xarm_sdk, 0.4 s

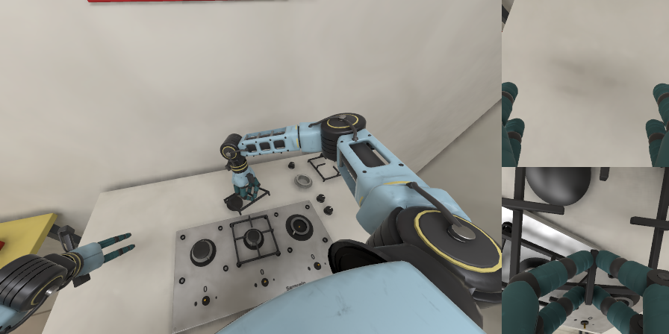R 442 -209 110, -29 -11 -95, 31 -95 1, 0, tips 20 -1 127, 19 15 130, -19 9 131, -19 -7 130. L 461 270 134, 50 0 -87, 0 -100 0, 112, tips 19 66 131, 19 -66 131, -19 -66 131, -19 66 131. Base. Camera 124 -38 670, 59 -33 -74, -48 -87 0
right.set_servo_cartesian([442.0, -209.0, 109.6, 179.4, 18.1, 17.8])
right.set_gripper_position(0)
right.move_thumb(19.5, -0.9, 127.3)
right.move_index(18.6, 15.2, 129.9)
right.move_middle(-18.6, 9.0, 130.6)
right.move_ring(-18.6, -6.7, 130.2)
left.set_servo_cartesian([460.6, 270.3, 134.2, 179.9, -30.0, 0.1])
left.set_gripper_position(850)
left.move_thumb(18.6, 66.1, 131.1)
left.move_index(18.6, -66.1, 131.0)
left.move_middle(-18.6, -66.1, 131.0)
left.move_ring(-18.6, 66.1, 131.0)
base.move(0.0, 0.0, 0.0)

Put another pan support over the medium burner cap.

right.set_servo_cartesian([426.2, -177.8, 141.5, 180.7, 12.6, 29.0])
right.move_thumb(19.2, 16.7, 115.3)
right.move_index(18.6, -4.3, 120.8)
right.move_middle(-18.6, -20.9, 111.3)
right.move_ring(-18.6, 21.9, 111.3)
left.set_servo_cartesian([460.4, 270.3, 134.3, 179.8, -30.0, 0.1])
left.move_index(18.6, -66.2, 131.0)
left.move_middle(-18.6, -66.2, 131.0)
left.move_ring(-18.6, 66.2, 131.0)
base.move(-0.1, 0.0, 0.0)
